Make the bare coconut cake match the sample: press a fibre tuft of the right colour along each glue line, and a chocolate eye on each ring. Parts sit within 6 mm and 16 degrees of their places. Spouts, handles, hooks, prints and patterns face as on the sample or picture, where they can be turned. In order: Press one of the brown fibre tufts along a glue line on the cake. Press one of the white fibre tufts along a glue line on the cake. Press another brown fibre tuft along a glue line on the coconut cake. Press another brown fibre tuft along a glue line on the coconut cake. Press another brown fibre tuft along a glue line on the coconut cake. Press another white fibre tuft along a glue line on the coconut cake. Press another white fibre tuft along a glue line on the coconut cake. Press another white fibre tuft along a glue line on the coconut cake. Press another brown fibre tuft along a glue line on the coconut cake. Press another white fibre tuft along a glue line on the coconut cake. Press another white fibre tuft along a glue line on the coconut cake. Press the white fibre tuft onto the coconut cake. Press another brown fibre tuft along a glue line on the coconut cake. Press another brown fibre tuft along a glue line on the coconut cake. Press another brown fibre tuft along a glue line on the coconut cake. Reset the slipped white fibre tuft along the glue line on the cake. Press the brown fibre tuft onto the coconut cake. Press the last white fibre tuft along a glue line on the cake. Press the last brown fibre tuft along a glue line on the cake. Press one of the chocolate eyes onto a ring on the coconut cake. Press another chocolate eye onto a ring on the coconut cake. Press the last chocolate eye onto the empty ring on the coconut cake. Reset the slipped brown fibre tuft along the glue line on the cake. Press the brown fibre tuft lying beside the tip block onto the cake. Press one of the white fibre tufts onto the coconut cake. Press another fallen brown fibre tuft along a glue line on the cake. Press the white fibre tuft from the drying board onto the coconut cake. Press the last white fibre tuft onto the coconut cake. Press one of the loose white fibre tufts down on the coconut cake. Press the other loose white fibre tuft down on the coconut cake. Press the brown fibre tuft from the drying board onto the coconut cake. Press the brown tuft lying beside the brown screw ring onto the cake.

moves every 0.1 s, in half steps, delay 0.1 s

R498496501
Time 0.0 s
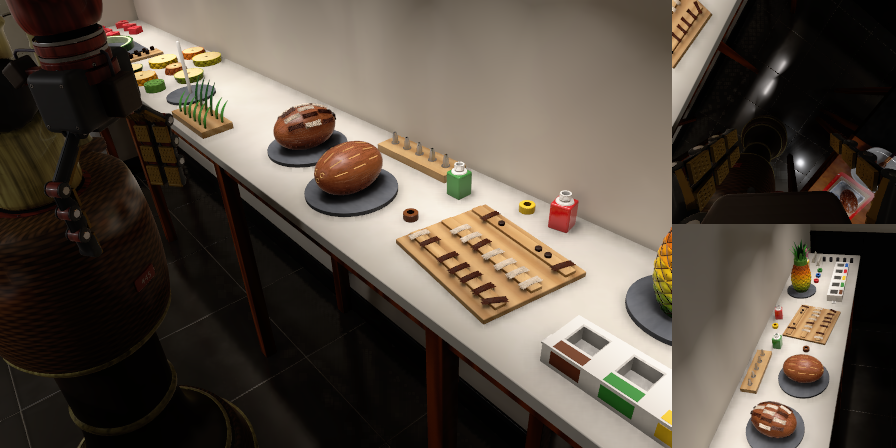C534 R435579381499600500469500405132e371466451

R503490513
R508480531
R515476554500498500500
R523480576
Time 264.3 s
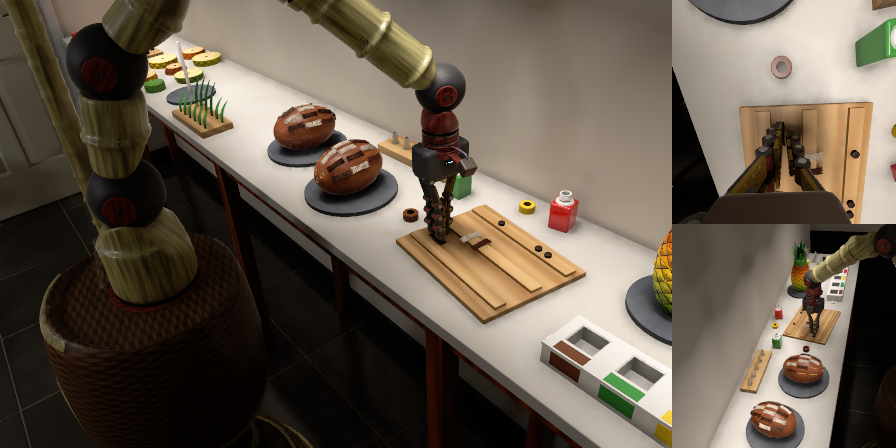C534 R534654470499600500590500545006e452520461

R498498499501500498500
R498500499
R498500499
hold
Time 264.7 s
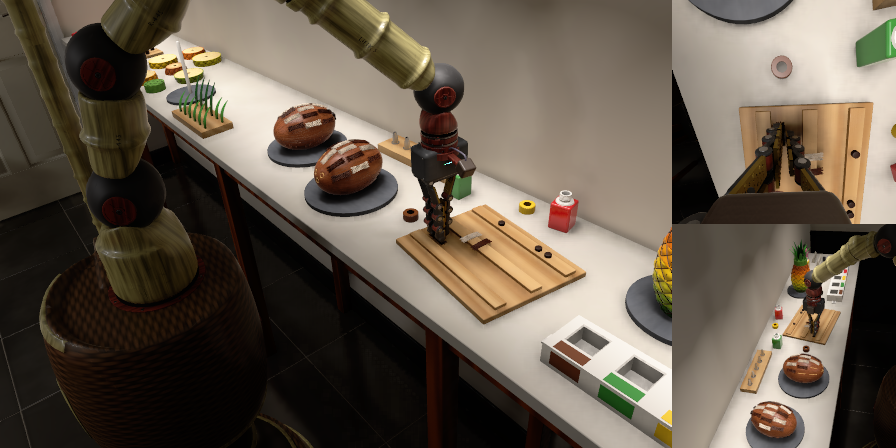C534 R534654470500600500590500545006e451520460

R498500499
R498500499
R498500499
hold
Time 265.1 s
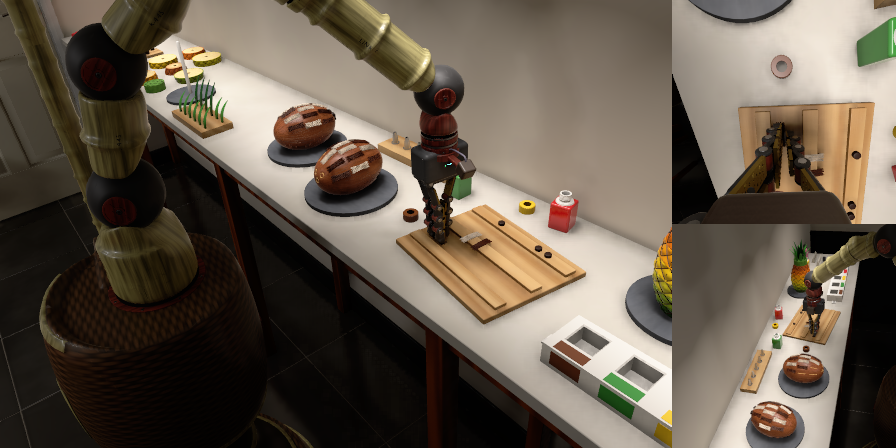C534 R534655470500600500590500545006e452520461

R498500499
R498496499
hold
hold
hold
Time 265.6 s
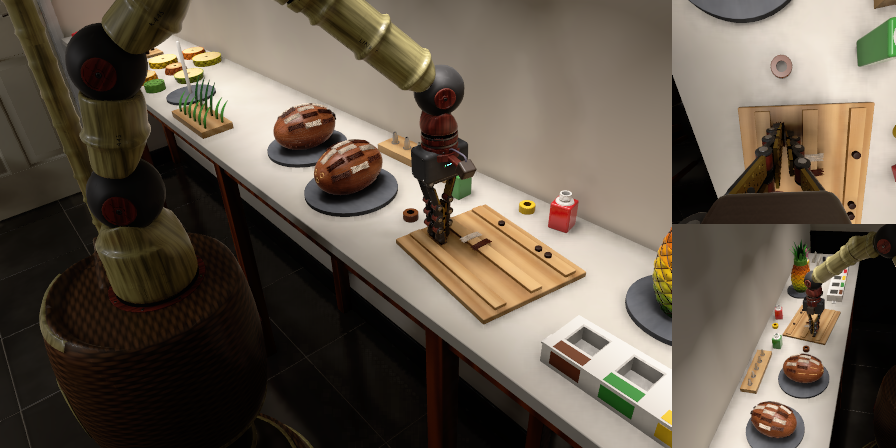C534 R534655470500600500590500545006e452520460

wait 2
R498498499
hold
R501498502
R503498503
R505498503
R505498503
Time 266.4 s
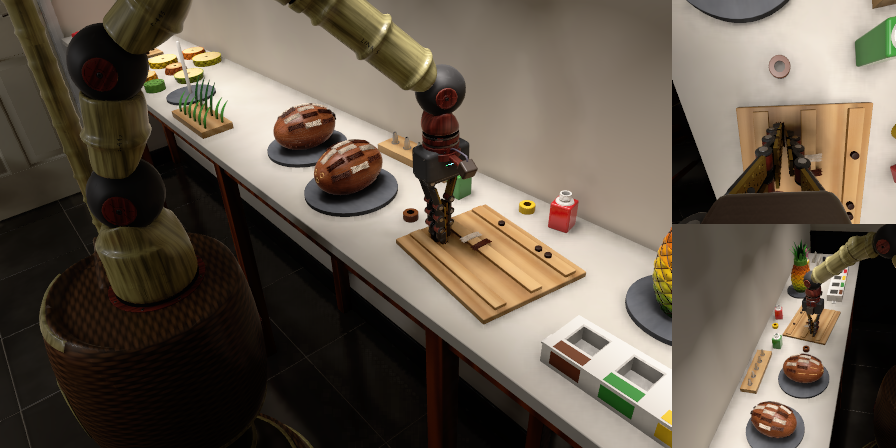C534 R535655470500600500590500545006e453521461

R505498503
R505498503
hold
hold
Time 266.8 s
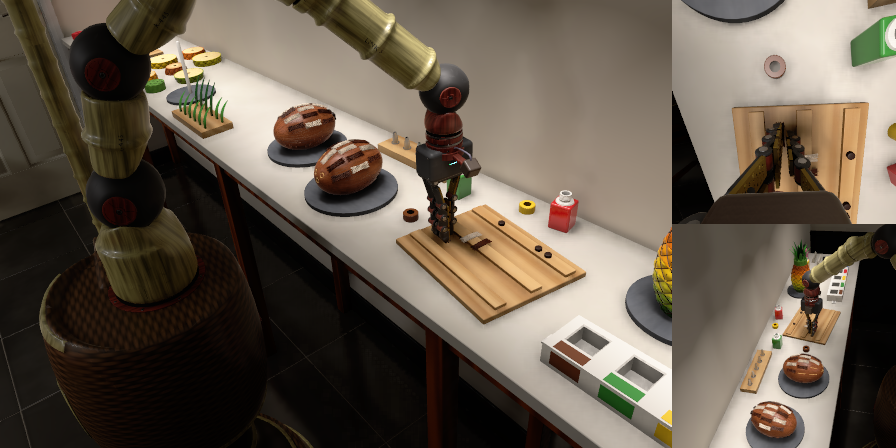C534 R536655471500600500590500545006e454521461

R498490499
R498484499500500500513
R492480498
R489482495
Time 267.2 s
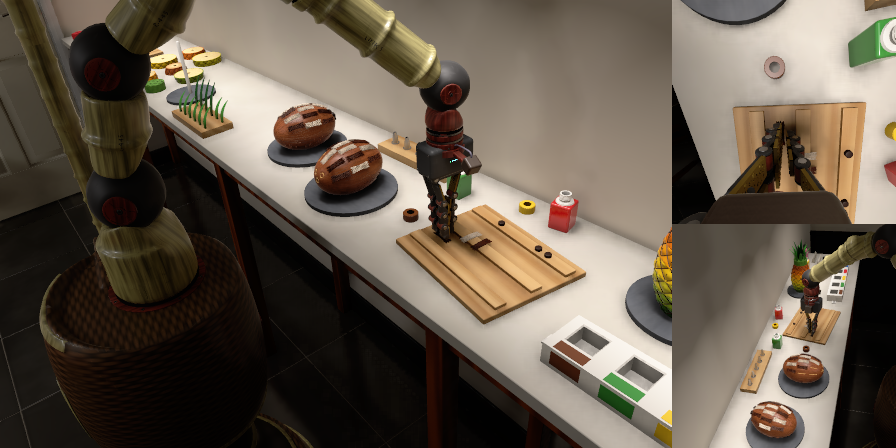C534 R536653471500600500590500545006e452520461

R491486496
hold
hold
hold
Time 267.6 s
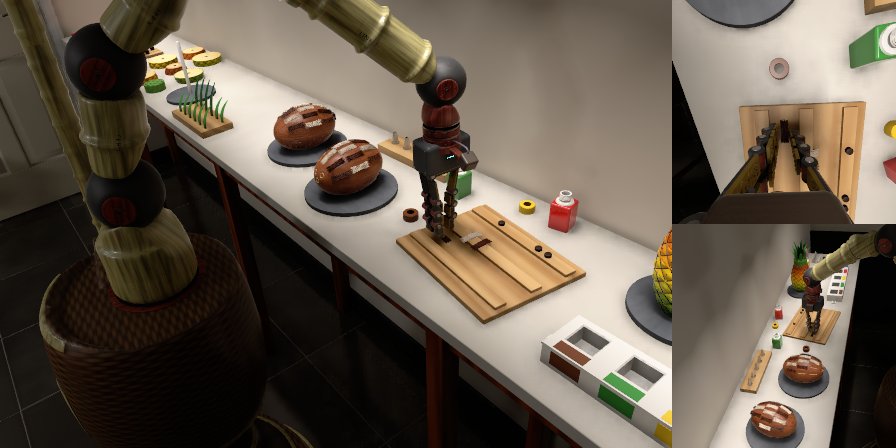C534 R535652470500600500590500545019e451520461

hold
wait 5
R498498499500502500500
hold
hold
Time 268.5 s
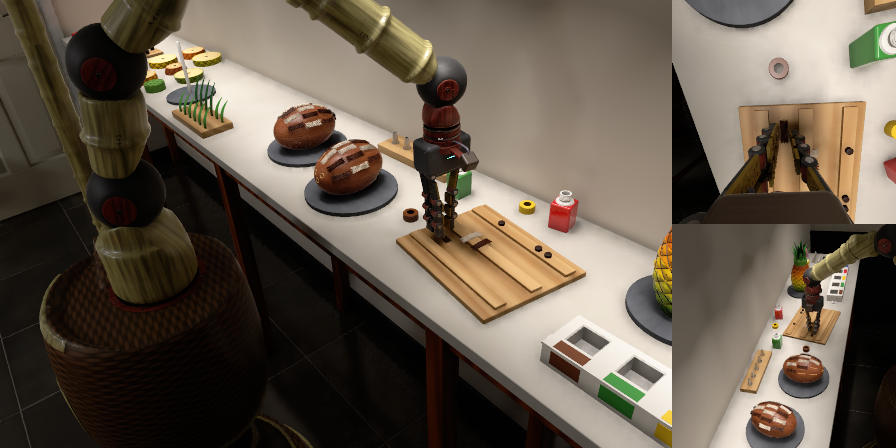C534 R535652470500600500590500544019e451520461

hold
R498498499
R498502499
R498504499
R498504499
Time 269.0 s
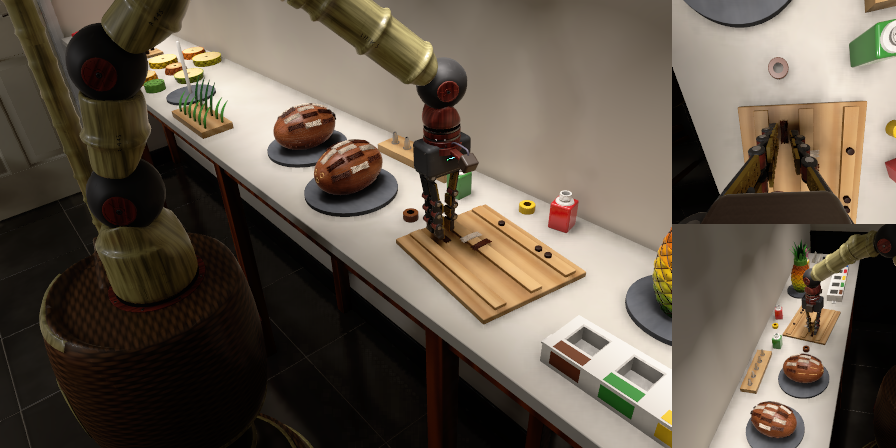C534 R535653470500600500590500544019e452520461

R496504499
R496504499
hold
R498498499
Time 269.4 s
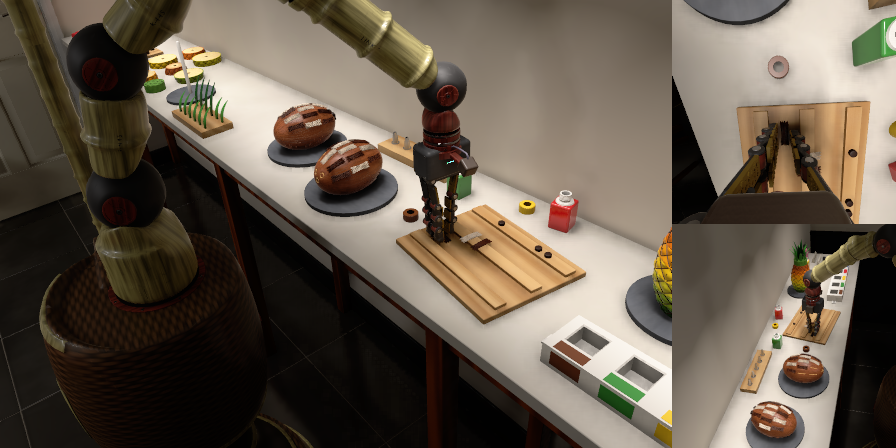C534 R535654470500600500590500544019e452520461

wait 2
R498498499
R498502499
R498506499
R498510499
hold
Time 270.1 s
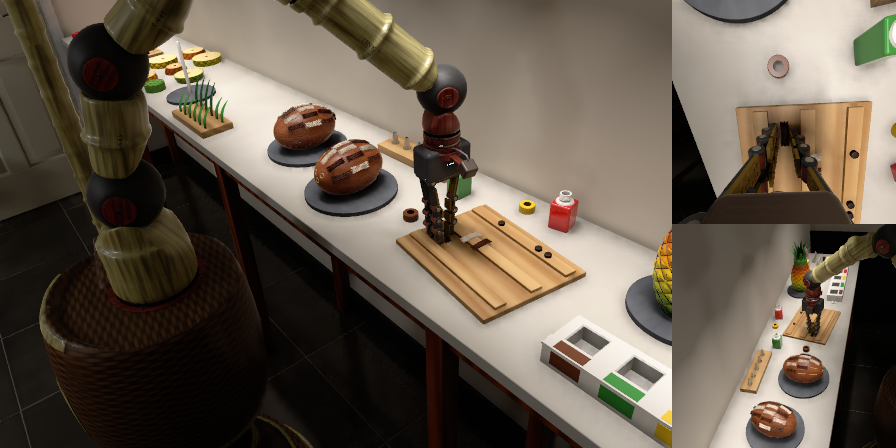C534 R535655470500600500590500544019e453521461

hold
R498498499500500500497
R498496499
hold
hold
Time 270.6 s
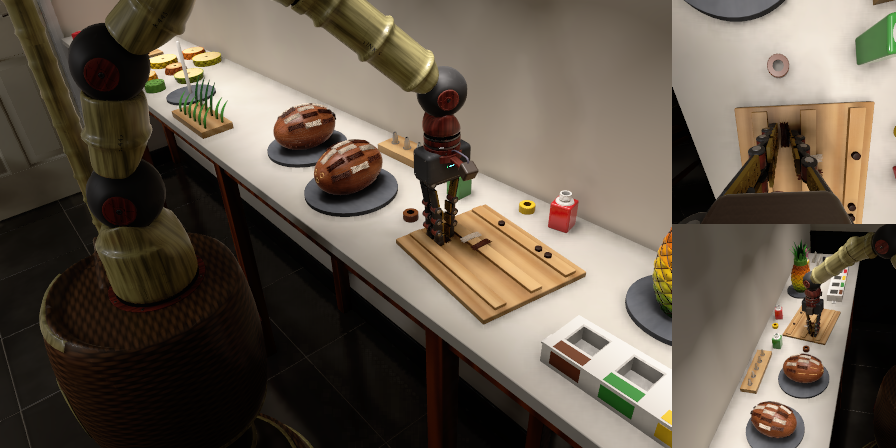C534 R535656470500600500590500544019e453521461

hold
hold
R498496499499500498493
hold
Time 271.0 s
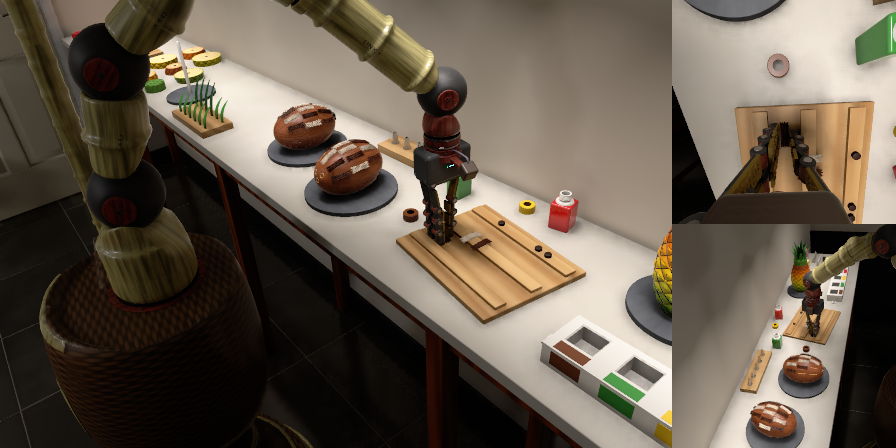C534 R535656470500600500590500544016e453521461

R498496501500500500500
hold
R498492499
R498482499
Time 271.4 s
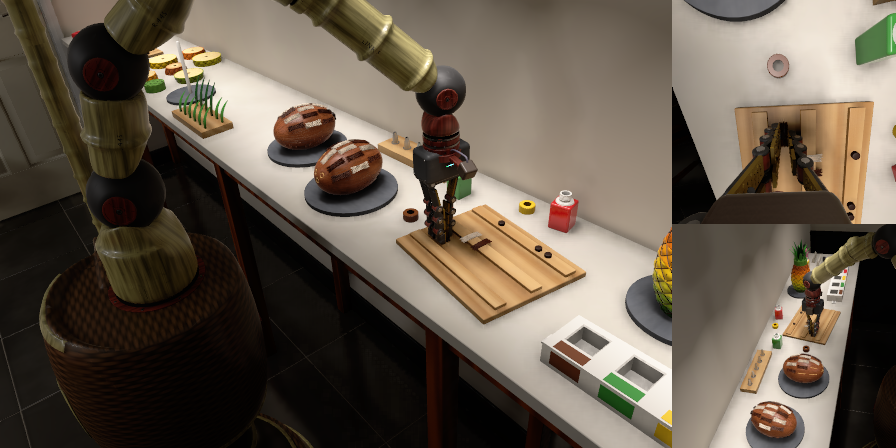C534 R535656470500600500590500544011e453521461

R493468504501504498500
R480458513503510495500
R464450526504516491500
R451444537505522487500
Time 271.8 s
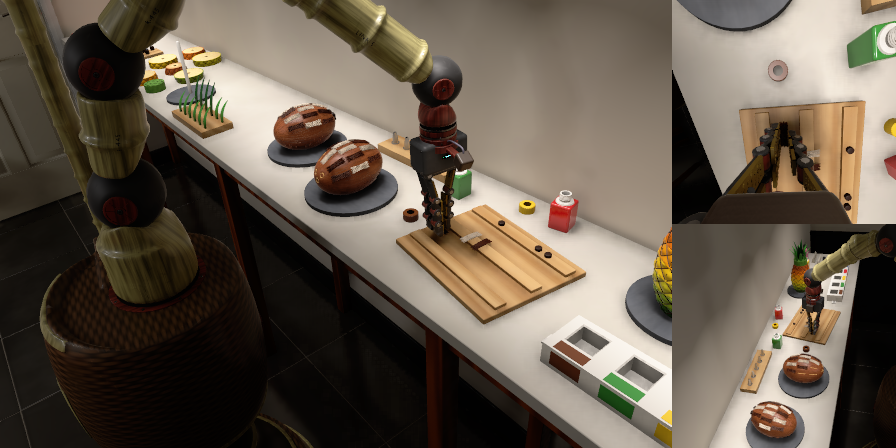C534 R533649472503600501592497539011e444516461

R443446545506526485500
R440450546508530484500
R443456545508530484500
R443460543508530484500
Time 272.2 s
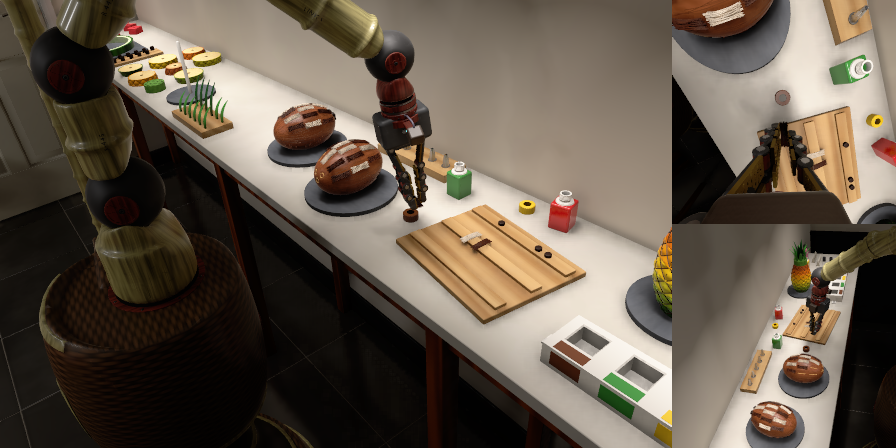C534 R520638482516599504597483519011e423509460

R445464544508530484500
R446464542510530484500
R446468540510530486500
R446470540508530486500
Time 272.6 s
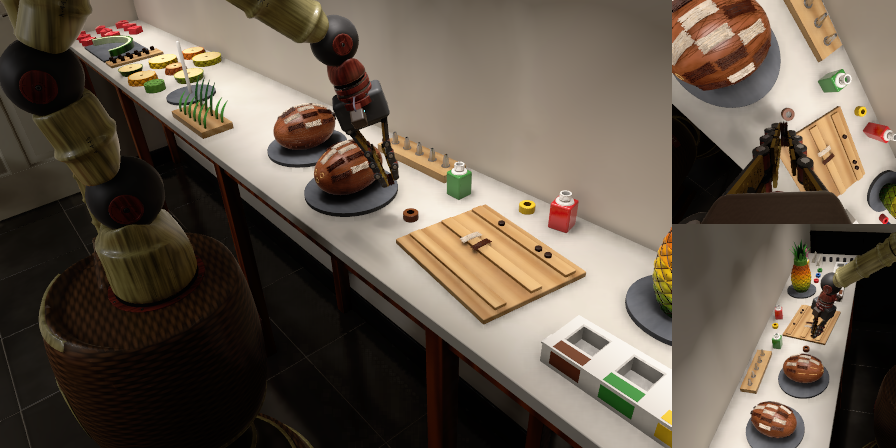C534 R510632491529596504596471498011e409506458

R448472542508530484500
R448474542510530484500
R445476544510532484500
R443480545510532486500
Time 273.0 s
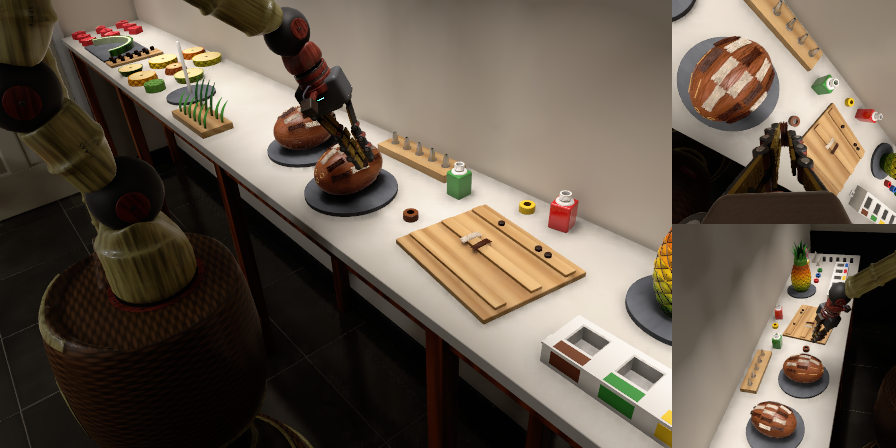C534 R499626500542591502588460476011e395507453

R442484547510530484500
R442488549508530484500
R439494552510532484500
R438504556510532486500
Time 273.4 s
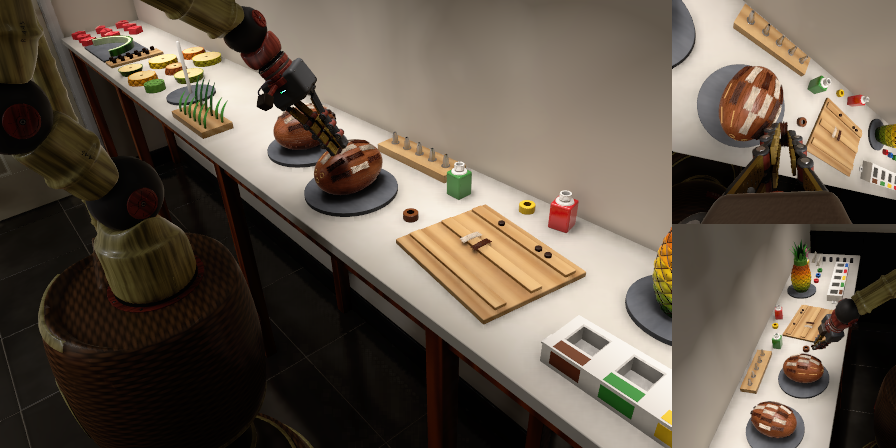C534 R486622511553584495574451454011e391510446

R440518555510528486500
R448534550507526487500
R463540538506522491500
R482538520505514495500
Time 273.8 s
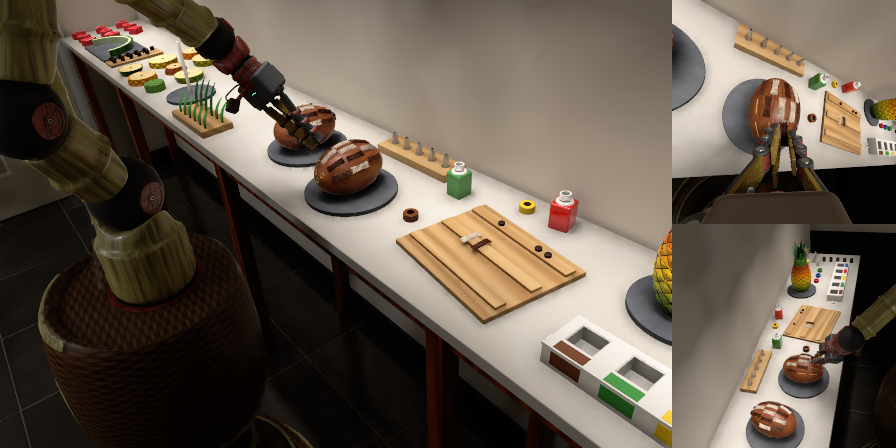C534 R473627524562577487554446436011e398514456

R497528505503508497500
R501514498502504499500
R501504498
hold
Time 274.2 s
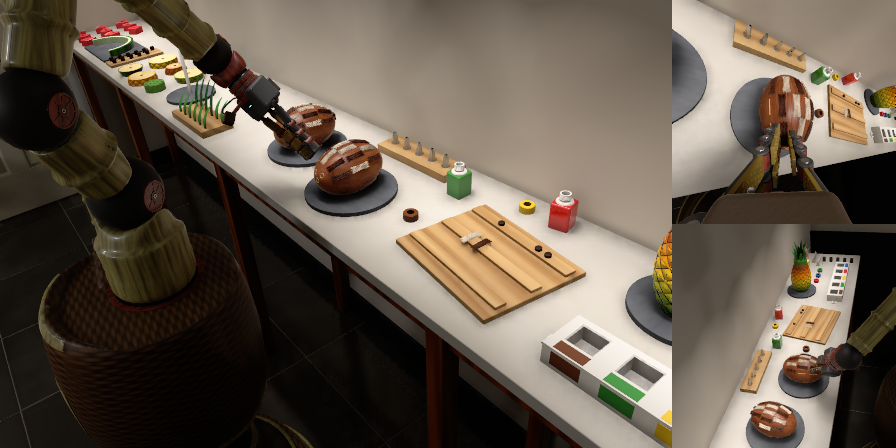C534 R472633527564576485549445432011e400515460

hold
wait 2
R499496496
R500496494
hold
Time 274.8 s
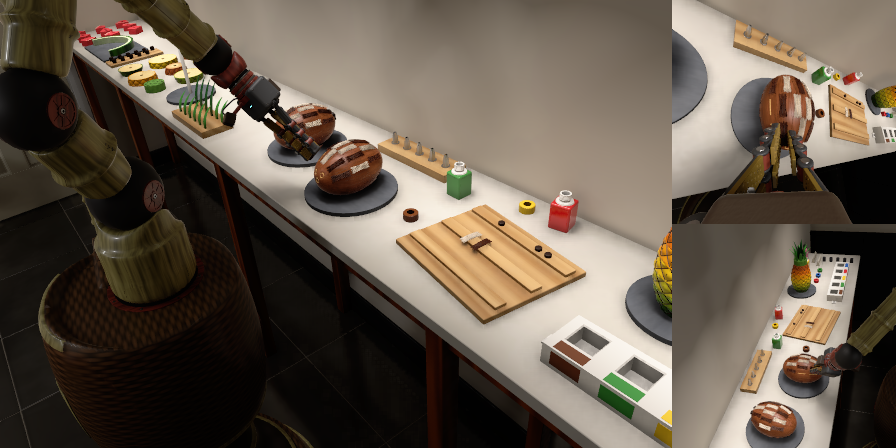C534 R472633526563576485549446432011e400515460

hold
hold
R508504494500502500500
R515510491500504500500
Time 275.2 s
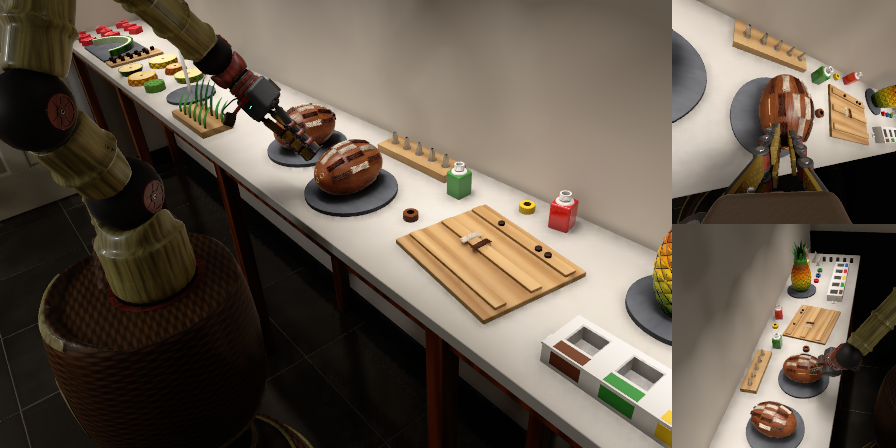C534 R472633526563576485549446432011e400515460

R515510491
R507504496
R501500496
hold
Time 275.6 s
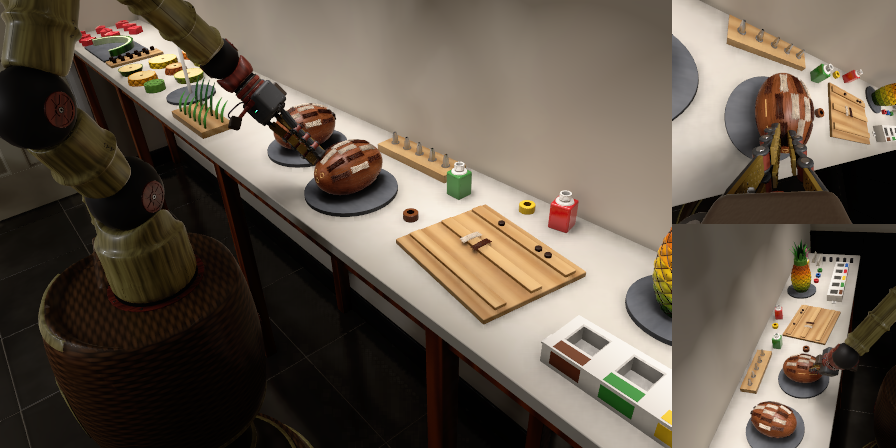C534 R475635525563576484548446431011e401515462

hold
R501498498500500500507
hold
hold
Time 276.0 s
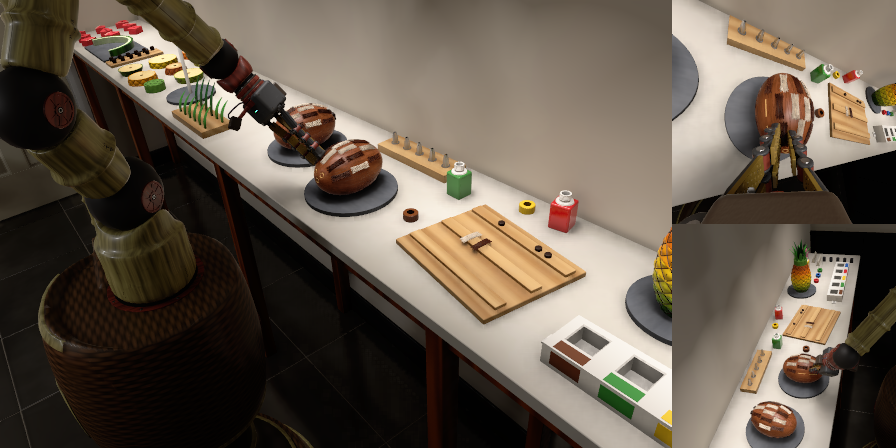C534 R475635525563576484548446431011e401516462

hold
hold
hold
hold
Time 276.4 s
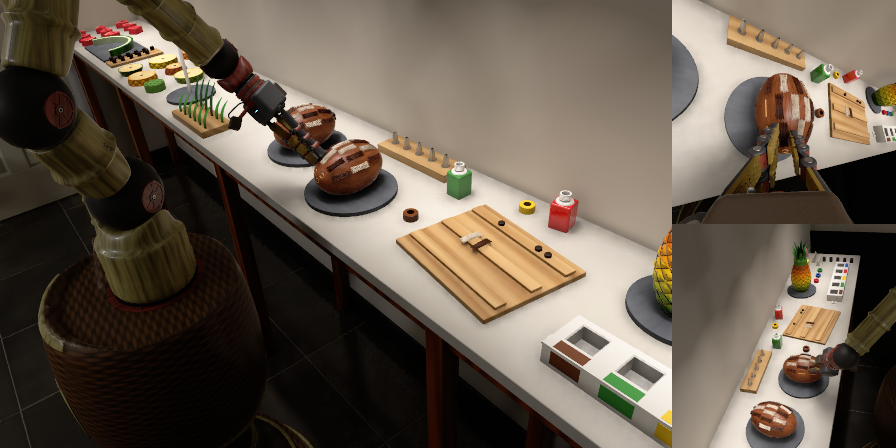C534 R475635525563576484548446431018e401516462

hold
hold
R499496498
hold
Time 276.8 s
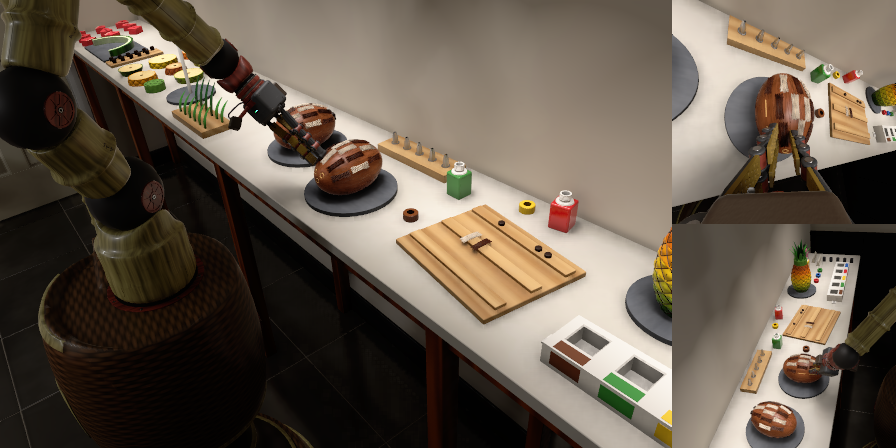C534 R475635525563576484548446431018e401516462

hold
R492488500
R486480498
R491466494501502502500
R502456484501502504504
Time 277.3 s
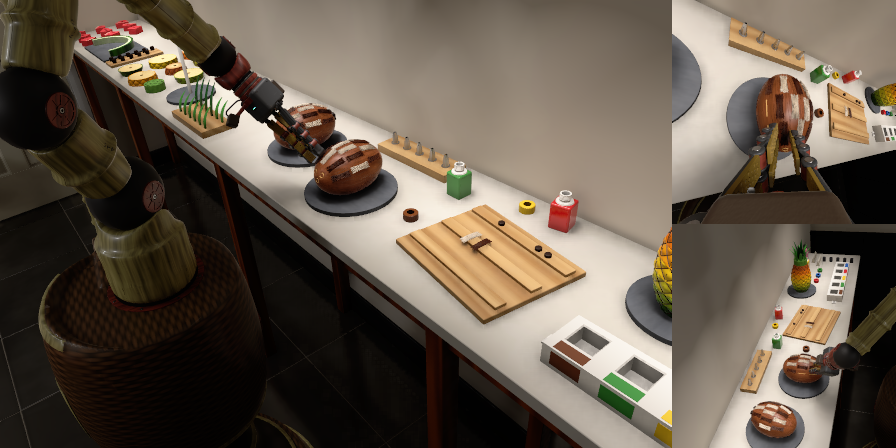C534 R473633525563576484548446431018e400514459

R525452469502504509500
R547454454503506511500
R566464445505508514500
R576478439507508514500
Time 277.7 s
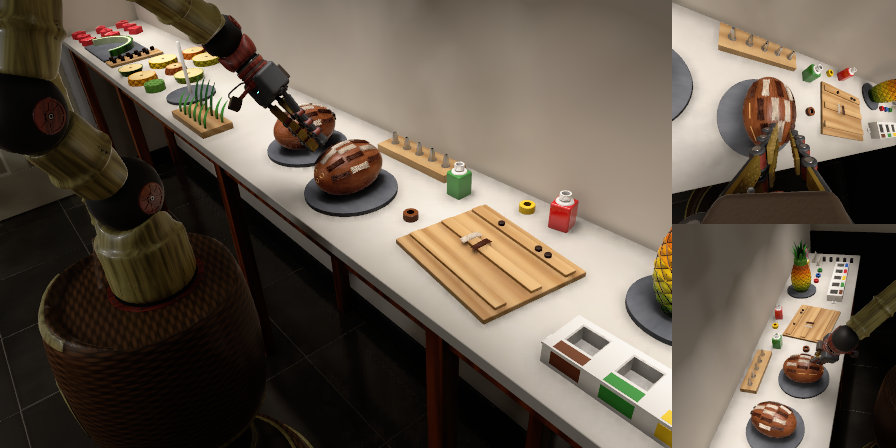C534 R480623518557581484549451428019e396511452

R581492436506510516500
R581502434506510516500
R581510436506510516500
R579514436506510518500
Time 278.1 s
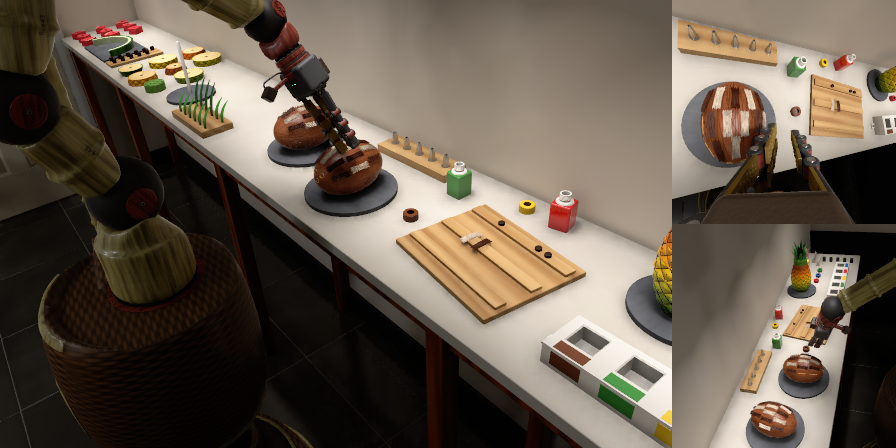C534 R496622507546588485550461423022e398510455

R579522436506510518500
R580526438508510519500
R578530440508510519500
R576532439506510518500
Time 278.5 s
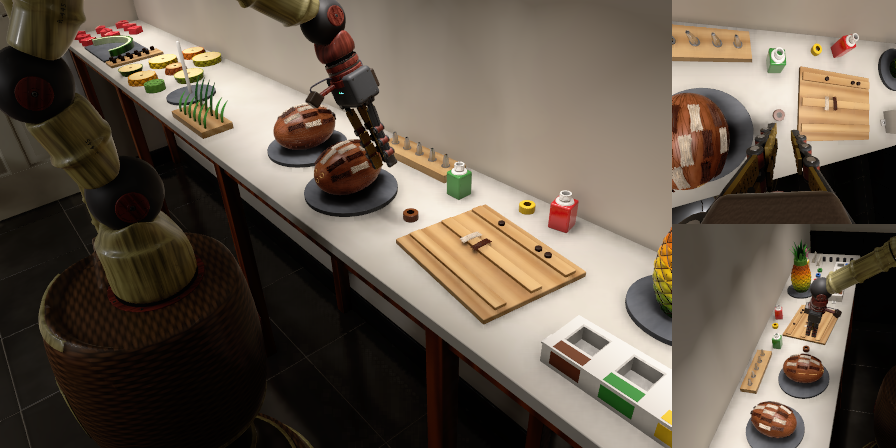C534 R515628492529595488549475417022e416510462

R573536441506510518500
R573538441506510516500
R573542443507510514500
R570544444505508514500
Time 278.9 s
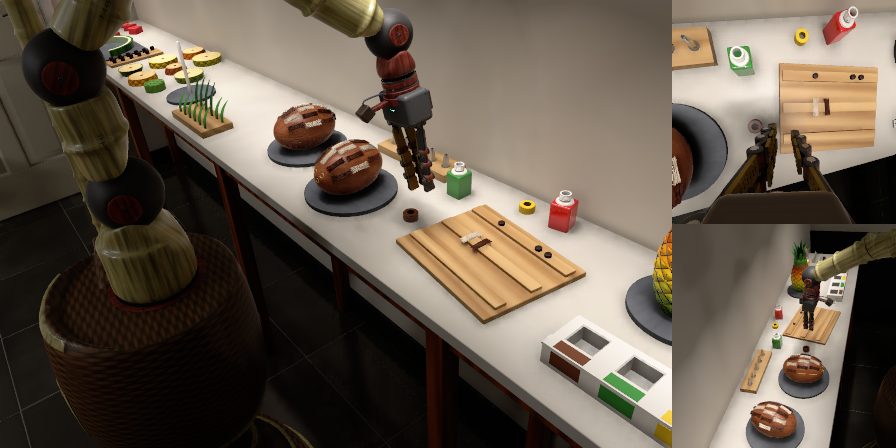C534 R532636479514599491545486412022e437515463

R563544448503506513500
R553542456504506509500
R535536470503504505500
R520526480499502502500
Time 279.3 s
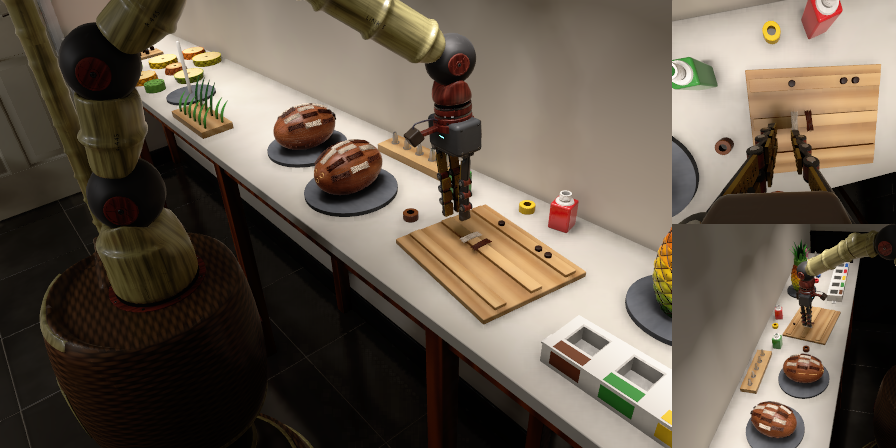C534 R545647469504600495542494409022e454523461

R508514492500502500500
R501506498
hold
R498498501
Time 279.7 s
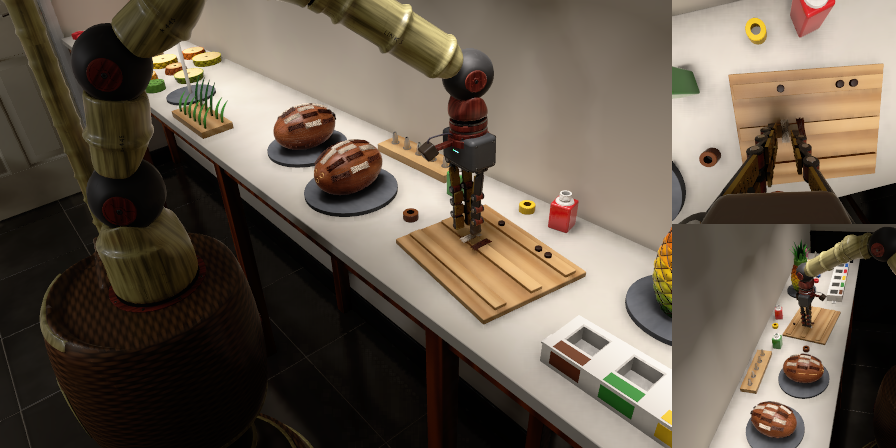C534 R547650467503600495541495409022e456525461

hold
hold
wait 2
R496496501
R495496503
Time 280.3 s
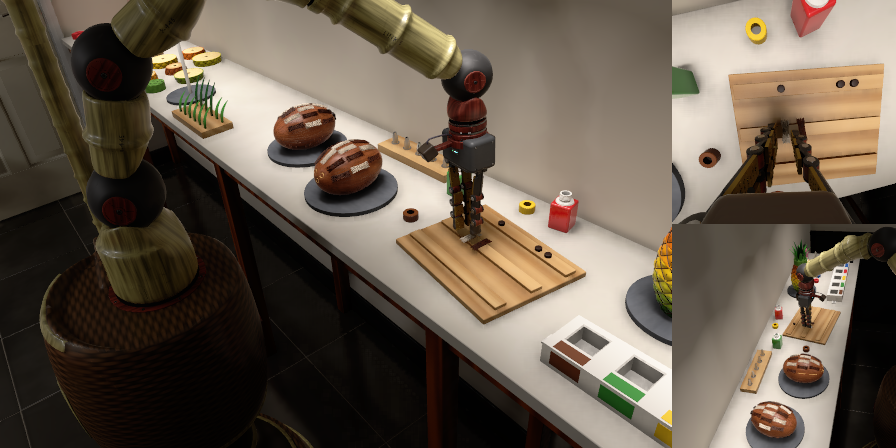C534 R547650467503600495541494409022e456525461

hold
hold
hold
R499508498499498502497
R499516498499496502500
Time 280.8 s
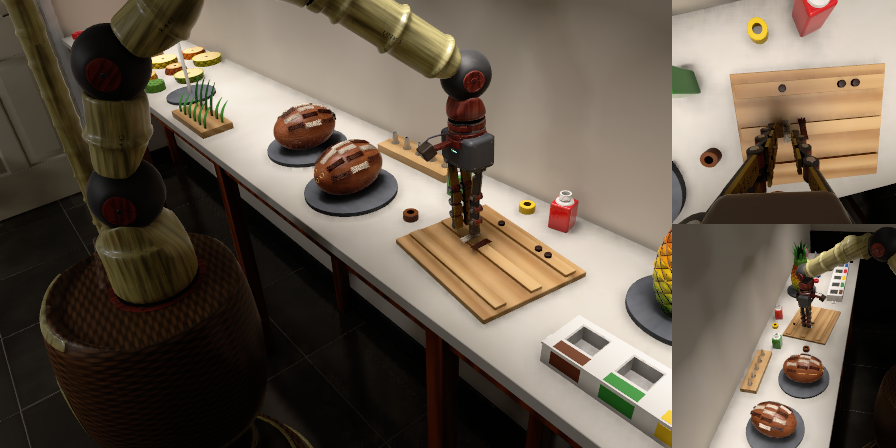C534 R547650467503600495541494409022e456525461

R501516498500496500500
R500508500
R496502499
hold
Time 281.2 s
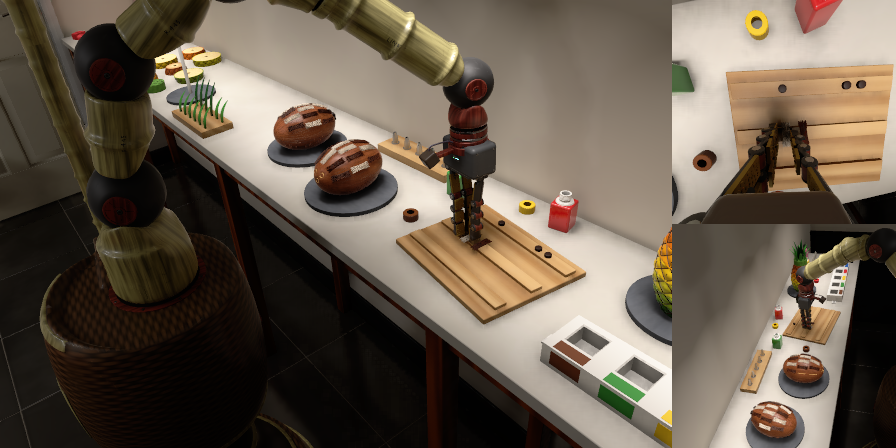C534 R547654467502600495543494410019e458526461

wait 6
R498496499500500500490
hold
hold
hold
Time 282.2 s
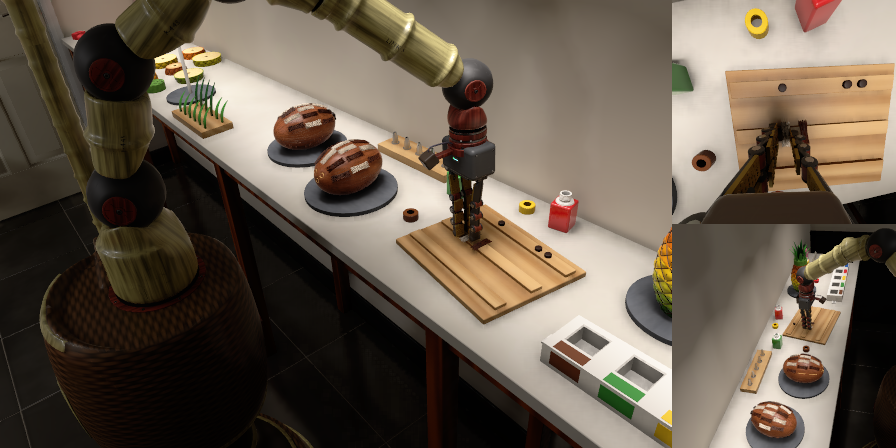C534 R547654467502600495543494410016e458526461

hold
hold
hold
R498498501500500500497
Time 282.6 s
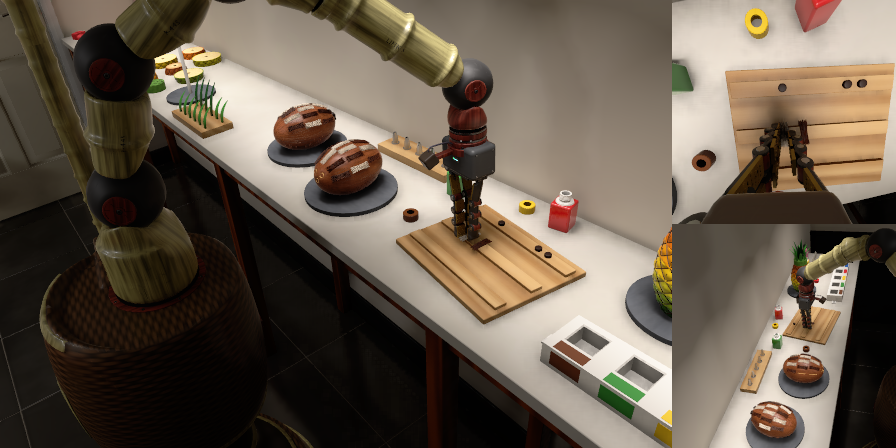C534 R547654467502600495543494410011e458526461

R498492501
R498484499
R492470506499500498500
R480456520495500497500
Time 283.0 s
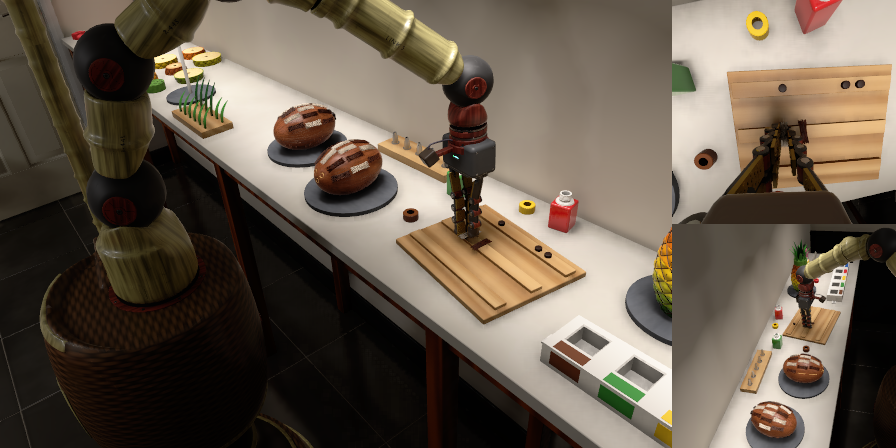C534 R547652467502600495543494410011e458526461

R466446537489498493500
R454442550486496490500
R445442560482496489500
R440442565480498489500
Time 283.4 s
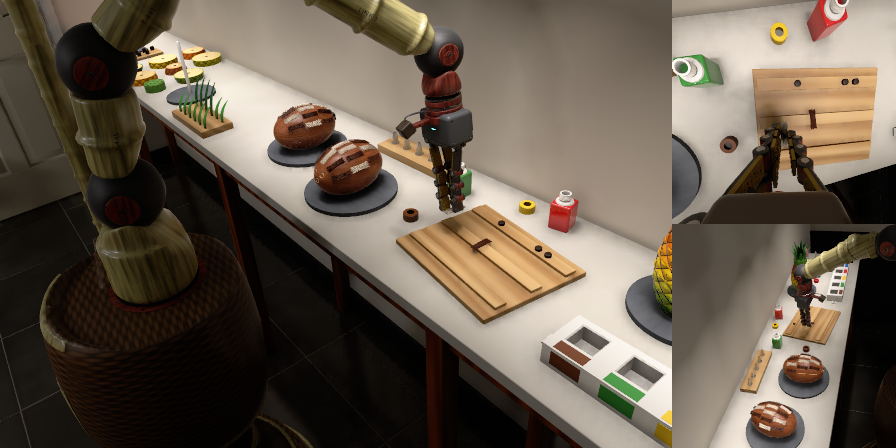C534 R538639477510598484544482412011e443518466

R439444569478498488500
R437446568478496488500
R437448568476496488500
R435452568477496486500
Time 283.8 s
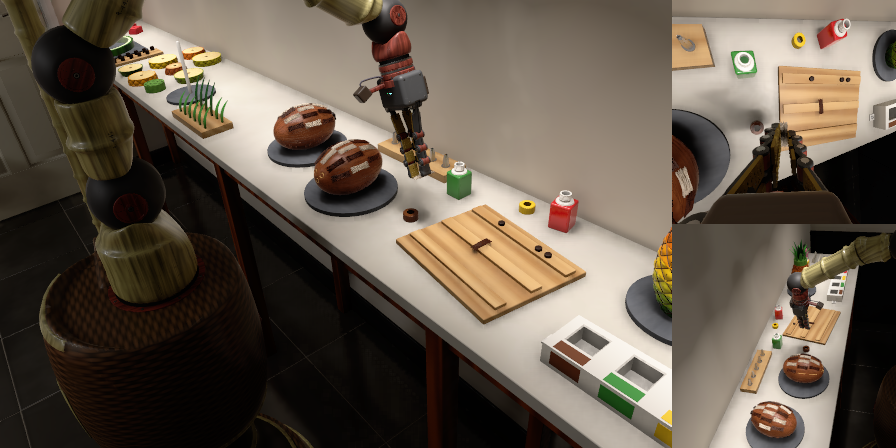C534 R526629491519594470544465417011e432514470

R434456570475496485500
R434460572475496485500
R433464574475496485500
R431470573474496487500
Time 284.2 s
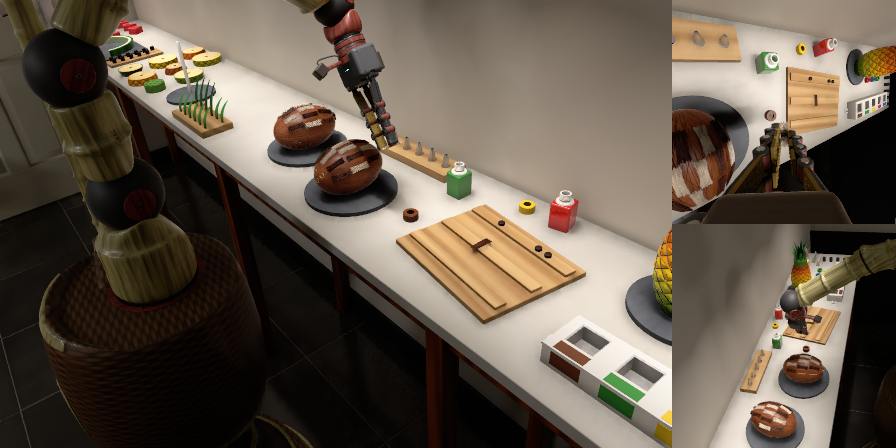C534 R510619509533581452540442429011e421513478

R429480574474496487500
R429488574475496485500
R429500574477496486500
R429514573476496488500
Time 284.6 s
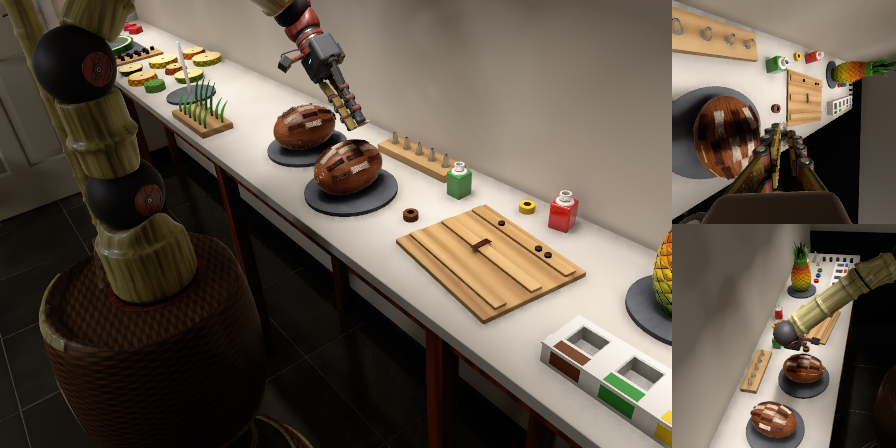C534 R497616524543568441535427442011e419515486

R430532569476498488500
R436550564478498488500
R448564550482498491500
R462572534485498494500
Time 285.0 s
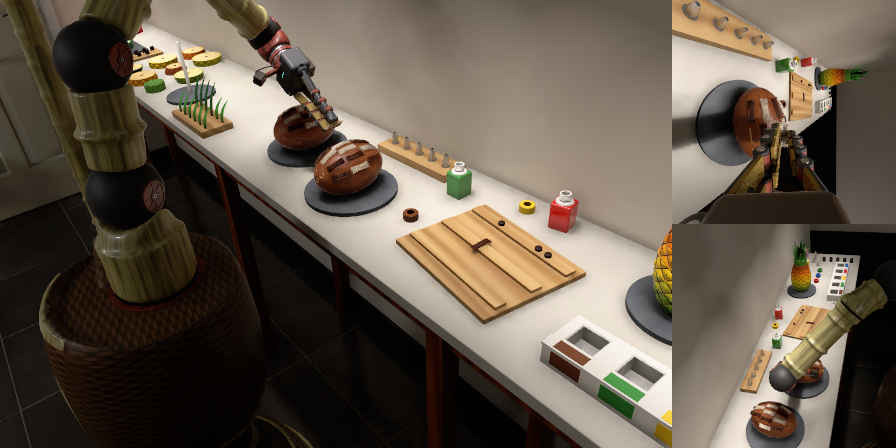C534 R481626541551551431528414457011e417526510

R478568515489498495500
R491552502493498496500
R499532496496500499500
R500516494498500499500
